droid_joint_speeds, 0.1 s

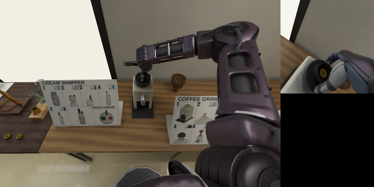R joints 106 45 -122 102 57 -67 99, 561 -225 272, 0 1 -100, 87 -50 0, 70, tips 13 -2 104, 20 81 105, 5 81 105, -8 34 55, -18 33 50. Torso joints 727. Base. Head -22 51. Camera 121 -32 702, 58 -23 -78, -37 -93 0

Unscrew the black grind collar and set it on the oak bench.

[0.28, -0.89, -0.66, -0.76, 1.25, -0.51, 1.59, 0.13, 0.000, 0.000, 0.000, 0.000, 0.000, 0.000, 0.000, 0.000, 0.000, 0.000, 0.000, 0.000, 0.000, 0.000, 0.000, -0.003, 0.000, 0.000, 0.00, 0.00, 0.00]
